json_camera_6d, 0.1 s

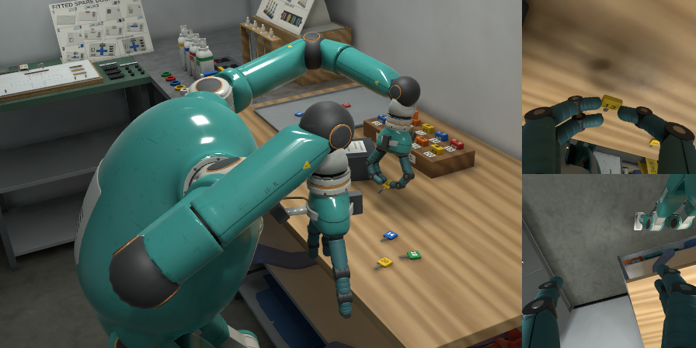R 104 149 949, 8 89 45, -15 -43 89, 126, tips 0 -75 146, 12 74 147, -12 74 147. L 305 29 1571, -12 94 33, 67 32 -67, 18, tips 0 19 130, 12 -17 131, -12 -14 130. Base. Camera 818, -8 -89 -45
{"right": {"position": [0.104, 0.149, 0.949], "rotation": [-0.986, 0.136, -0.100, -0.150, -0.433, 0.889], "gripper": 0.126, "thumb": [0.000, -0.075, 0.146], "index": [0.012, 0.074, 0.147], "middle": [-0.012, 0.074, 0.147]}, "left": {"position": [0.305, 0.029, 1.571], "rotation": [0.737, -0.136, 0.662, 0.666, 0.319, -0.674], "gripper": 0.018, "thumb": [0.000, 0.019, 0.130], "index": [0.012, -0.017, 0.131], "middle": [-0.012, -0.014, 0.130]}, "base": [0.000, 0.000, 0.000]}

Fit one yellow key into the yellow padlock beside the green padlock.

{"right": {"position": [0.104, 0.149, 0.949], "rotation": [-0.986, 0.136, -0.100, -0.150, -0.432, 0.889], "gripper": 0.126, "thumb": [0.000, -0.075, 0.146], "index": [0.012, 0.074, 0.147], "middle": [-0.012, 0.074, 0.147]}, "left": {"position": [0.330, -0.008, 1.613], "rotation": [0.750, -0.276, 0.601, 0.660, 0.278, -0.698], "gripper": 0.015, "thumb": [0.000, 0.018, 0.129], "index": [0.012, -0.014, 0.129], "middle": [-0.012, -0.014, 0.130]}, "base": [0.000, 0.000, 0.000]}
